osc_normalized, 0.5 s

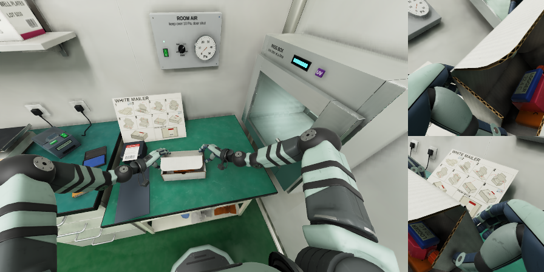R 555 -81 906, 15 64 -75, 87 27 41, 43, tips 13 13 104, 17 68 105, 3 69 106, -10 66 102. L 565 120 897, 29 -46 -84, -66 54 -52, 71, tips 13 2 105, 17 -83 105, 3 -80 105, -10 -81 102. Base. Camera 134 -13 1492, 69 -12 -71, -17 -99 0

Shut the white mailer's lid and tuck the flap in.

[-0.006, -0.216, 0.088, -0.318, 0.078, -0.186, -0.07, -0.002, -0.010, 0.000, 0.000, -0.005, 0.006, 0.000, 0.000, 0.000, 0.000, 0.019, 0.000, 0.000, -0.001, -0.009, 0.001, -0.003, -0.006, -0.70, 0.000, 0.000, 0.000, 0.002, 0.015, 0.005, 0.000, 0.000, 0.000, 0.000, 0.000, 0.000, 0.000, 0.000, 0.000]
